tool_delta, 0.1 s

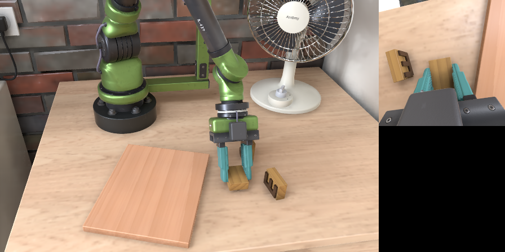R 103 510 580, 7 88 -48, -99 0 -15, 39. Camera 538, 0 56 83, 100 -1 0

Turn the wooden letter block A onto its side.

R508500490500492501490
